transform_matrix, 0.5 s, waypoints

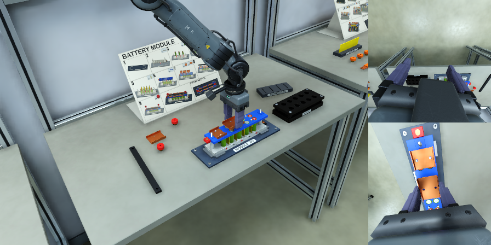R 24 -327 102, 0 -1 -100, -98 -22 1, 46. L 319 -39 328, 0 0 -100, 0 -100 0, 94. Base. Camera 794 -750 747, -77 24 -59, 35 93 -8
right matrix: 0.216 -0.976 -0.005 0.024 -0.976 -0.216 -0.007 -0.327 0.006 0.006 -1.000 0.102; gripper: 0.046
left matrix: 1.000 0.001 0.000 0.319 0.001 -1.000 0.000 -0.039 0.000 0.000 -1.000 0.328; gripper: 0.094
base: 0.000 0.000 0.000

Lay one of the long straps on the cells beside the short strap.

right matrix: 0.224 -0.974 -0.004 0.025 -0.974 -0.224 -0.006 -0.329 0.005 0.006 -1.000 0.091; gripper: 0.036
